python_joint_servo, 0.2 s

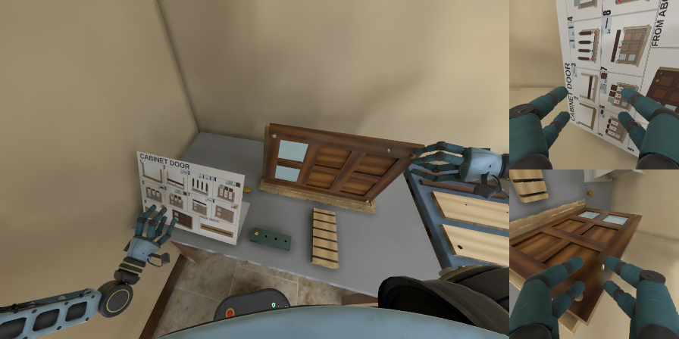R joints -19 50 59 87 108 -97 -77, 377 -526 1105, 63 62 -47, 20 46 87, 25, tips 19 -21 131, 19 21 131, -19 21 131, -19 -20 131. L joints 51 75 -121 115 90 65 -32, 412 246 936, 92 -38 0, 0 0 -100, 66, tips 18 41 131, 19 -41 131, -19 -41 131, -19 41 131. Torso joints 768. Base. Camera 128 -13 1464, 63 -10 -77, -16 -99 0
right.servo_j([-0.333, 0.870, 1.023, 1.518, 1.890, -1.689, -1.344])
right.gripper.move(0.025)
right.move_thumb(0.019, -0.021, 0.131)
right.move_index(0.019, 0.021, 0.131)
right.move_middle(-0.019, 0.021, 0.131)
right.move_ring(-0.019, -0.020, 0.131)
left.servo_j([0.884, 1.303, -2.104, 1.998, 1.562, 1.137, -0.559])
left.gripper.move(0.066)
left.move_thumb(0.018, 0.041, 0.131)
left.move_index(0.019, -0.041, 0.131)
left.move_middle(-0.019, -0.041, 0.131)
left.move_ring(-0.019, 0.041, 0.131)
torso.move(0.768)
base.move(0.000, 0.000, 0.000)

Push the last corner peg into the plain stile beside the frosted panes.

right.servo_j([-0.368, 0.862, 1.054, 1.565, 1.910, -1.681, -1.299])
right.gripper.move(0.015)
right.move_thumb(0.019, -0.016, 0.129)
right.move_index(0.019, 0.013, 0.128)
right.move_middle(-0.019, 0.012, 0.128)
right.move_ring(-0.019, -0.012, 0.129)
left.servo_j([0.886, 1.307, -2.103, 2.003, 1.562, 1.135, -0.560])
left.move_middle(-0.019, -0.042, 0.131)
torso.move(0.767)
